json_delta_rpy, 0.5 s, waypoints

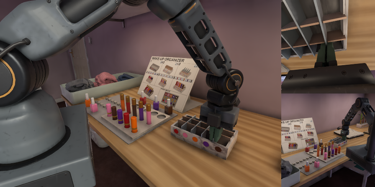R 561 -68 61, -1 0 -100, 39 -92 0, 2. Base. Camera 196 -352 358, 34 88 -33, 93 -38 -5

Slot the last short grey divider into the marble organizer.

{"arm": {"position": {"x": -0.2, "y": 0.0, "z": -3.1}, "rotation": {"roll": 0.0, "pitch": -0.3, "yaw": 0.0}, "grip": 0.15}}
